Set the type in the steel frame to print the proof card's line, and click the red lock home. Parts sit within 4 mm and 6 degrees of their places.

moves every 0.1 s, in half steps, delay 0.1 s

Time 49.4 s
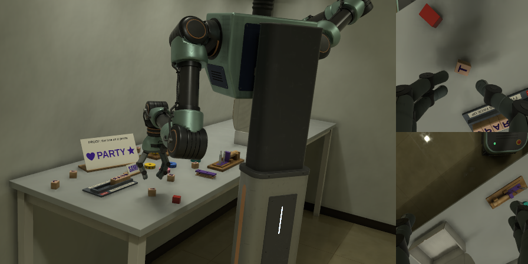C513 R607545744500600500410500457126t500425646i512574647m488574647e647458681 L466625622500600500412500452038t500528645i512474646m488472647e495574548

hold
L500504498
L499512496
L499526496
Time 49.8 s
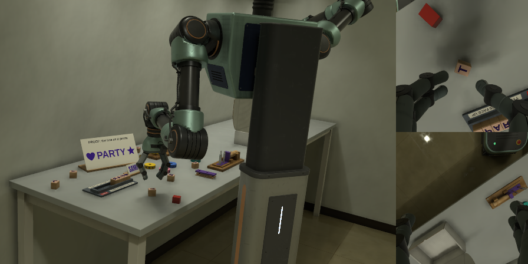C513 R607545743500600500410500457126t500425646i512574647m488574647e647458681 L466626622500600500412500452038t500528645i512474646m488472647e495574548

L499536496
L501542496
L502542498t500496500i500504500m500505499
L500530498t500489500i500511500m500512499
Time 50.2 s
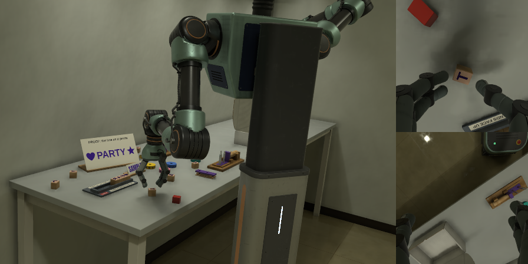C513 R607545743500600500410500457126t500425646i512574647m488574647e647458681 L466635622500600500412500452036t500527645i512474646m488473647e497574549

L498514498t500497499i500502499m500503499
L498506498t500498500i500502500m500502500
Lm500504500
L500500498t500501501i500499501m500504501
